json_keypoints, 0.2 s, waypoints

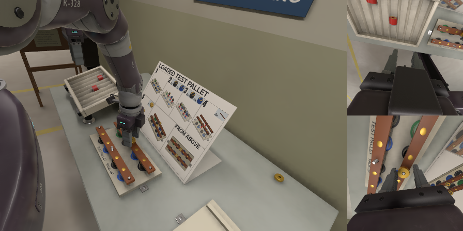R 393 137 64, 0 0 -100, 83 56 0, 43. L 321 442 265, 1 0 -100, 0 -100 0, 40. Base. Camera 192 -302 514, 54 61 -57, 79 -60 11
{"right": {"points": [393.1, 136.6, 183.5, 366.7, 119.2, 63.5, 419.3, 154.3, 63.6]}, "left": {"points": [320.7, 441.6, 384.9, 321.5, 411.5, 264.9, 321.3, 471.7, 264.9]}, "base": [0.0, 0.0, 0.000]}

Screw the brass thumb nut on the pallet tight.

{"right": {"points": [392.5, 136.5, 183.7, 382.8, 130.2, 63.7, 402.2, 143.1, 63.7]}, "left": {"points": [320.1, 441.4, 385.0, 321.0, 411.3, 265.1, 320.8, 471.5, 265.0]}}
